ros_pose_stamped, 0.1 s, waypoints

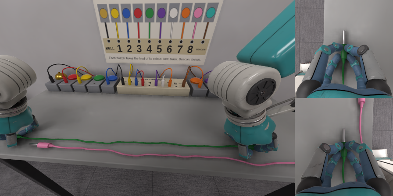R 320 -271 17, -2 -56 -83, -68 62 -40, 14, tips 0 -11 124, 12 0 124, 0 17 122, -17 0 122. L 351 388 16, 2 56 -83, 73 56 39, 15, tips 0 11 123, 12 0 124, 0 -17 121, -17 0 121. Base. Head 0 35. Camera 164 0 276, 82 0 -57, 0 -100 0
right_pose: {position: {x: 0.3197, y: -0.2712, z: 0.0166}, orientation: {x: 0.346, y: -0.892, z: 0.269, w: 0.113}}
right_gripper: {position: 0.0143}
right_thumb: {thumb_x: 0.0000, thumb_y: -0.0106, thumb_z: 0.1239}
right_index: {index_x: 0.0116, index_y: 0.0000, index_z: 0.1242}
right_middle: {middle_x: 0.0000, middle_y: 0.0171, middle_z: 0.1215}
right_ring: {ring_x: -0.0173, ring_y: 0.0000, ring_z: 0.1217}
left_pose: {position: {x: 0.3509, y: 0.3883, z: 0.0164}, orientation: {x: -0.386, y: -0.876, z: -0.271, w: 0.105}}
left_gripper: {position: 0.0148}
left_thumb: {thumb_x: 0.0000, thumb_y: 0.0107, thumb_z: 0.1235}
left_index: {index_x: 0.0120, index_y: 0.0000, index_z: 0.1241}
left_middle: {middle_x: 0.0000, middle_y: -0.0175, middle_z: 0.1211}
left_ring: {ring_x: -0.0173, ring_y: 0.0000, ring_z: 0.1213}
base: {forward: 0.0000, left: 0.0000, turn_left: 0.000}
head: {pan: 0.001, tilt: 0.610}

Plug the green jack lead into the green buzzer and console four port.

right_pose: {position: {x: 0.3197, y: -0.2732, z: 0.0146}, orientation: {x: 0.346, y: -0.892, z: 0.269, w: 0.115}}
right_gripper: {position: 0.0000}
right_thumb: {thumb_x: 0.0000, thumb_y: -0.0053, thumb_z: 0.1204}
right_index: {index_x: 0.0016, index_y: 0.0000, index_z: 0.1185}
right_middle: {middle_x: 0.0000, middle_y: 0.0111, middle_z: 0.1197}
right_ring: {ring_x: -0.0114, ring_y: 0.0000, ring_z: 0.1198}
left_pose: {position: {x: 0.3509, y: 0.3903, z: 0.0144}, orientation: {x: -0.388, y: -0.874, z: -0.271, w: 0.108}}
left_gripper: {position: 0.0000}
left_thumb: {thumb_x: 0.0000, thumb_y: 0.0060, thumb_z: 0.1200}
left_index: {index_x: 0.0033, index_y: 0.0000, index_z: 0.1186}
left_middle: {middle_x: 0.0000, middle_y: -0.0125, middle_z: 0.1193}
left_ring: {ring_x: -0.0132, ring_y: 0.0000, ring_z: 0.1197}
head: {pan: 0.006, tilt: 0.609}
